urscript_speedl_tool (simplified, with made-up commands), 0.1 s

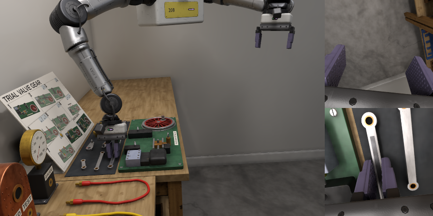R -196 431 841, 0 95 -30, -100 0 0, 12. L 389 106 982, -11 99 -11, -84 -3 54, 94. Base. Camera 450, -2 31 95, 100 6 0

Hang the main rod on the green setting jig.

right: speedl(in_tool([0.027, -0.007, -0.107, 0.00, 0.00, 0.00]), a=5)
right: rq_move(255)
left: speedl(in_tool([0.000, 0.000, 0.000, 0.00, 0.00, 0.00]), a=5)
left: rq_move(0)
set_base([0.000, 0.000, 0.00])
